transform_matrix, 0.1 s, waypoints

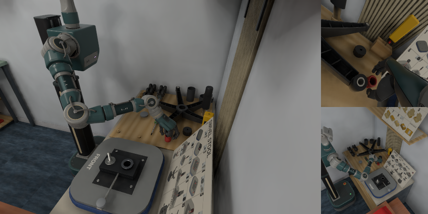R 620 -157 766, -1 0 -100, 100 -9 -1, 49, tips 16 16 124, 24 79 125, 6 80 125, -10 40 65, -22 39 59. Base. Camera 741 -842 1429, -20 80 -57, 97 25 2
matrix: 0.088 0.996 -0.006 0.620 0.996 -0.088 -0.004 -0.157 -0.004 -0.005 -1.000 0.766; gripper: 0.049; thumb: 0.016 0.016 0.124; index: 0.024 0.079 0.125; middle: 0.006 0.080 0.125; ring: -0.010 0.040 0.065; little: -0.022 0.039 0.059
base: 0.000 0.000 0.000

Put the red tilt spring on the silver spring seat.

matrix: 0.085 0.996 -0.001 0.620 0.996 -0.085 0.000 -0.157 0.000 -0.001 -1.000 0.755; gripper: 0.054; thumb: 0.015 0.012 0.125; index: 0.024 0.081 0.125; middle: 0.006 0.081 0.125; ring: -0.010 0.040 0.066; little: -0.021 0.039 0.059
